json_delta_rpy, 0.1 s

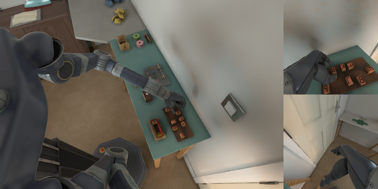R 345 -328 239, 41 26 -87, 19 -96 -20, 96, tips 15 -12 123, 21 106 124, 4 106 125, -13 107 122, -28 104 102. L 533 69 47, 3 -39 -92, -100 -8 0, 21, tips 15 -22 124, 15 -72 125, 7 -43 74, -10 -40 66, -22 -39 59. Base. Camera 281 -225 855, 10 49 -86, 94 -32 -8

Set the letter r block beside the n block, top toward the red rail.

{"right": {"position": {"x": 0.1, "y": -0.3, "z": -0.1}}, "left": {"position": {"x": -0.3, "y": -0.9, "z": -4.5}, "rotation": {"roll": 0.0, "pitch": 0.2, "yaw": 0.0}}}
